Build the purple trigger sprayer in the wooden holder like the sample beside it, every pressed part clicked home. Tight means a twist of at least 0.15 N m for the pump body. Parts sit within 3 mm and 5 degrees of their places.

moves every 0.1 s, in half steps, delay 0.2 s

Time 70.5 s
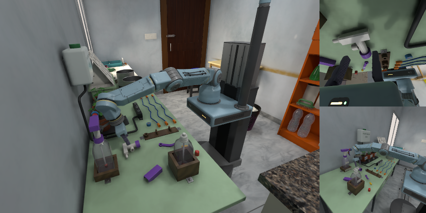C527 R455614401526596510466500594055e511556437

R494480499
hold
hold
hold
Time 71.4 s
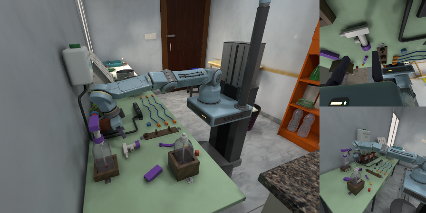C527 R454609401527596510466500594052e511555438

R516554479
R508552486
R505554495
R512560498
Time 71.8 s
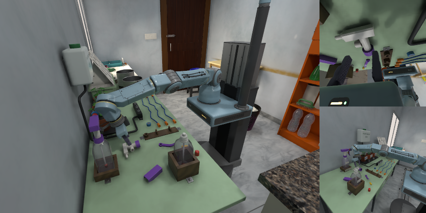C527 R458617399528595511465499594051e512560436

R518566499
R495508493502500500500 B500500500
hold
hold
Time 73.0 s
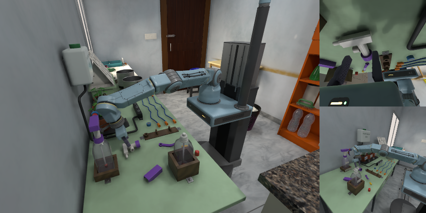C527 R457619401527596510466500594051e513556435

hold
hold
R500500500500500500504
hold
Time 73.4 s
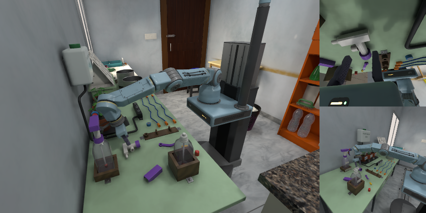C527 R456618401527596510466499594051e513556435

R500498500
R494476499
R485452497
R483450497
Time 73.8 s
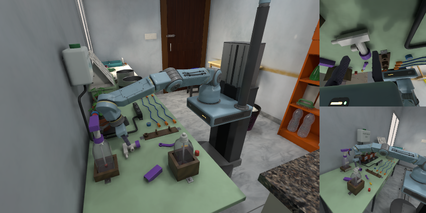C527 R456616401527596510466499594055e513555436

R486464499
R492472500e462548536
R496482501e473540528
hold
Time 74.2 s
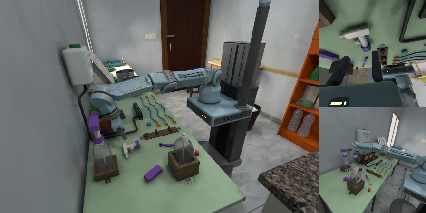C527 R453607401527596510466499594055e506562443

hold
hold
hold
hold
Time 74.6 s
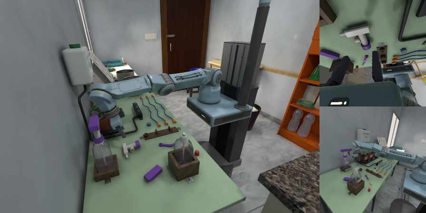C527 R453606401527596510466500594055e504564444

R502500502500500500496e519464480
R511502504e540428462
R523502504500500500500e546424463
R525506503502498498500e536448475
R521508504e527466481
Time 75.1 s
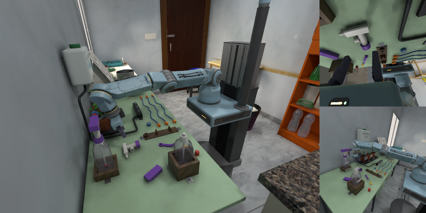C527 R455607401527596510466500594051e511553439

R518530497502500498500e517498483
R514562487502500498500
R505572481
R497562482
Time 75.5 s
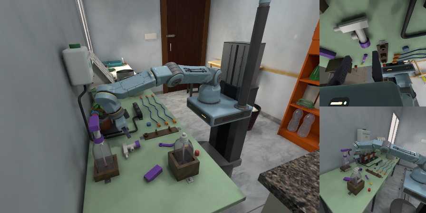C527 R459612401528595512465499594051e515552435

R498548490500500498500
R507558495
R512568498
R494508491502500500500 B500500500
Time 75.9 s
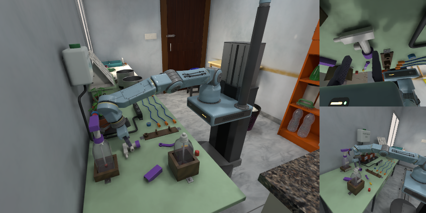C527 R458619399527596510465500594051e512559435

hold
hold
hold
hold
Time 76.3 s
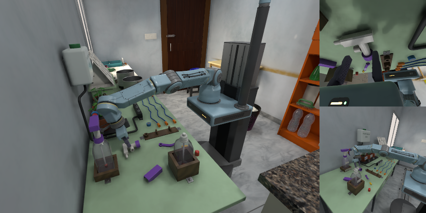C527 R457619399526596510466500594051e512559436

R498504498500500500500
R496500503
R500496508
R500492512
R501492508
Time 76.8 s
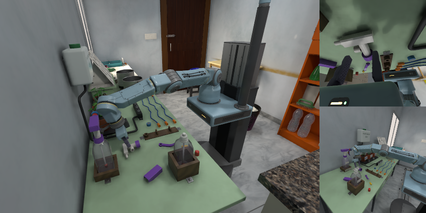C527 R457619400526596510465500594051e513556435

hold
hold
hold
R500500500500500500504
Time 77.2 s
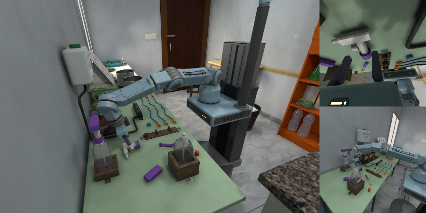C527 R457618401526596510466500594051e514554435

hold
R500498500
R494476499
R485450497
R481444497
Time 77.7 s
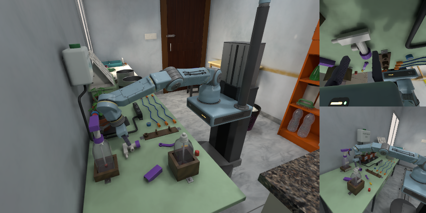C527 R457617401527596510466500594055e513554436

R484456499
R492474500
hold
hold
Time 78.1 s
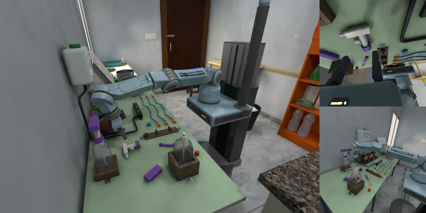C527 R453607401526596510466500594055e507559442

hold
hold
R500500500
R500502500500500502496
R502506500497500507500
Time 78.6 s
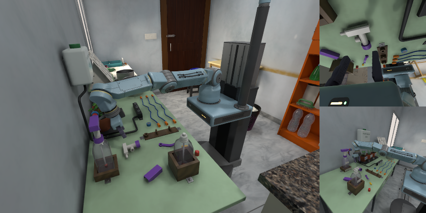C527 R453606401526596510466500594055e507560442

R507510497496500511500
R509512496496500513500
R508516499494498513500
R516524497493498518500
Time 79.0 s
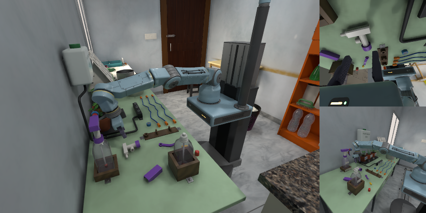C527 R454608400521597508466499594051e515548436

R521534494492500524500e568452461
R523540494491500526500e573468454
R518544497491500526500e569482456
R511544496491500526500e556494463
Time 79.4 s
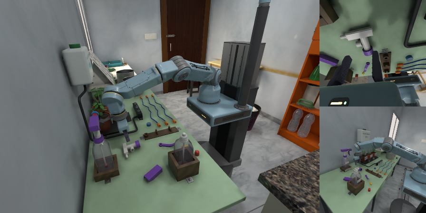C527 R458614399507600503465499594051e528539428

R506544497494500520500e536504475
R502540500
R498536500
R498532498
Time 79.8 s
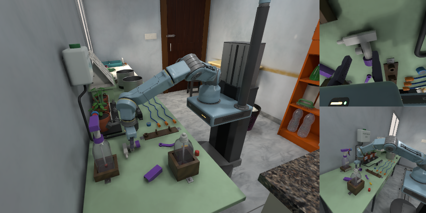C527 R460623398491600498465499594051e536540422

R497522496
R499510496
R502502498500500500460
R502500498500500500460
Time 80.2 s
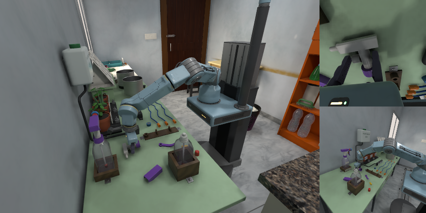C527 R459629398491600498465499594051e535543422

R500500498500500500460
R500500500500500500460
R500500500500500500490
R500500500500500500490
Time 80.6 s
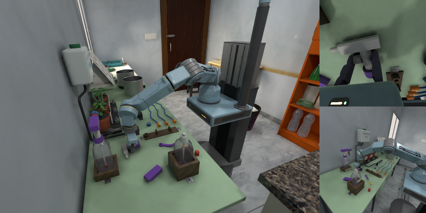C527 R460629398491600498465499594039e535543421

R500500500500500500490
hold
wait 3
R500478500
R502456500500496500500
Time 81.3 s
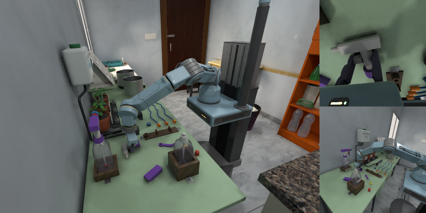C527 R460629398491600498465499594038e535543421

R514446497500476500500
R529450494500452498500
R557454489500426498500
R576466484502410500500
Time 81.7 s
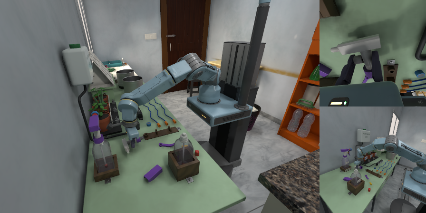C527 R463619397492600496448499586038e538534424

R577492477500404500500
R566520473500408500500
R540540476500432500500
R519544482498458500500
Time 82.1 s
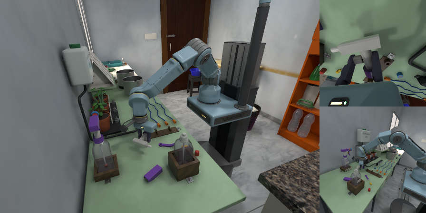C527 R478617392496600492406499534038e543522427

R504538491498480500500
R500526498
R500514500
hold
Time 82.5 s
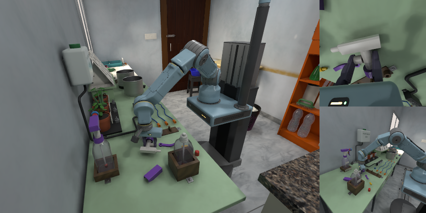C527 R480625390497600491401499515038e540526427

R500500500
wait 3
R500502500
R500506500
R500508500
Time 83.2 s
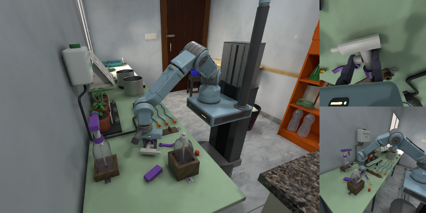C527 R480625390497600491401499515038e540526426

R500508500
R500508500502500500500
R500508500
R500506500
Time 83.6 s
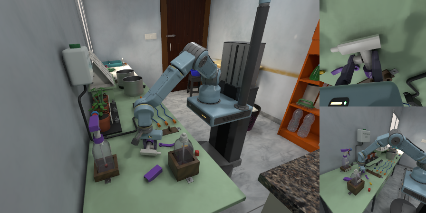C527 R480627390497600491401499515038e540527426

R500504502
R500504500
R500506500
R500506500
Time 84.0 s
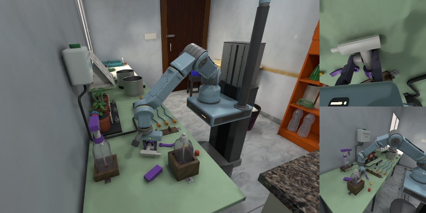C527 R480628390497600492401499515038e540528426

R500504500
R500504500
R500500500
hold
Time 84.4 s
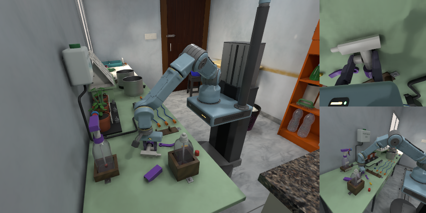C527 R480629390498600491401499515038e539529425

hold
hold
hold
hold
R500500500500500500510
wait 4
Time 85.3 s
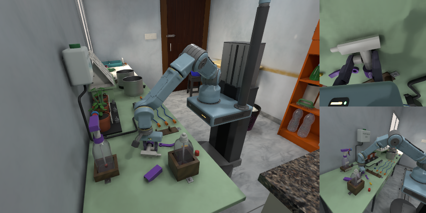C527 R480629390497600491401499515048e539528425

R498500500
R494500501
R494500501
hold
hold
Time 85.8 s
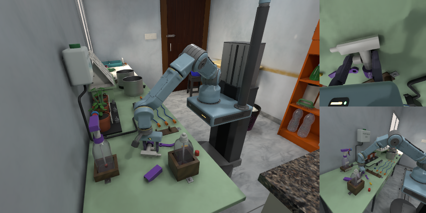C527 R480629390497600491401499515048e539529426

R500498500512500498503
R500494502522500496500
R500496502526500497500
R500498502528500497500
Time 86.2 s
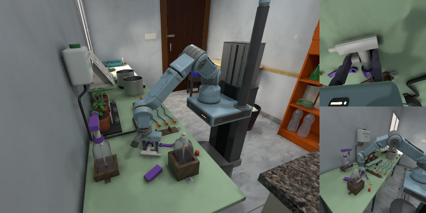C527 R479629390499600497401499515051e540532423

R500500502528500497500
R500502502528500497500
R500502502528500497500
R500504502526500495500
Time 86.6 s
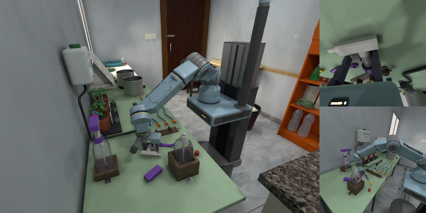C527 R480628391501598518401499514051e541540419

R504504501516500497500
R504502501
hold
hold
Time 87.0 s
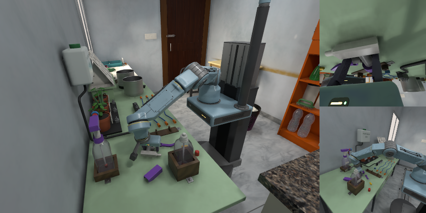C527 R480629391504595532401499514051e540547417

R500500500500500500460
R500500500500500500460
R500500500500500500460
R500500500500500500460
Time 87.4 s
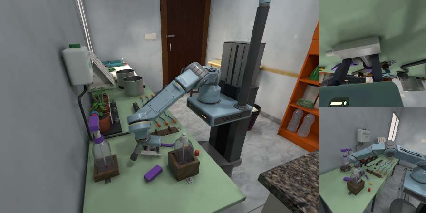C527 R481629391504595532401499514048e540547417

R500500500500500500490
R500500500500500500490
R500500500500500500490
hold
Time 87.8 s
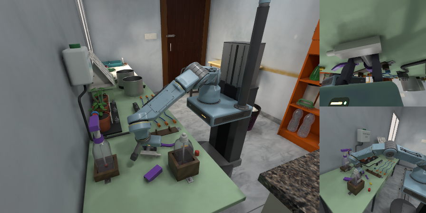C527 R481629391504595532401499514038e540547417

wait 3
R500476500
R500454500498500498500
R503454495486494488500
R506472491473486475500
R507482484461480467500
